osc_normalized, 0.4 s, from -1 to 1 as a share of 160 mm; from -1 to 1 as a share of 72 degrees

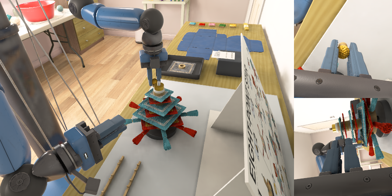R 471 -196 138, 47 88 0, 0 0 -100, 12. L 470 109 78, 1 0 -100, 91 41 1, 21. Base. Camera 664 -502 473, -28 75 -59, 95 31 -6

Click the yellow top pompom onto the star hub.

[0.000, 0.000, 0.000, 0.000, 0.000, 0.000, 0.75, 0.143, -0.354, 0.587, 0.000, 0.000, 0.000, 0.98, 0.000, 0.000, 0.000]
